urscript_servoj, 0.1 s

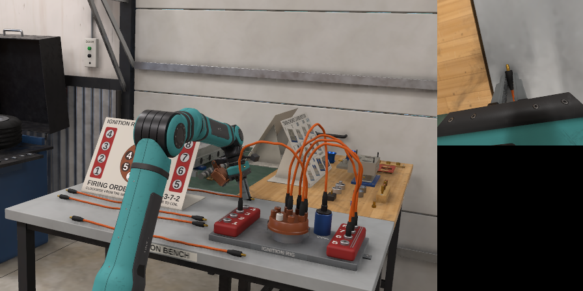R joints -6 21 83 -21 77 -84, 867 5 17, 3 -34 -94, -100 -8 0, 14. Base. Camera -795 -722 539, 87 45 -18, 46 -88 5
servoj([-0.1017, 0.3684, 1.4431, -0.3608, 1.3432, -1.4657])
rq_move(223)
set_base([0.000, 0.000, 0.0000])

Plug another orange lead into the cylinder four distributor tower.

servoj([-0.0973, 0.3604, 1.4271, -0.3404, 1.3751, -1.4499])
rq_move(255)
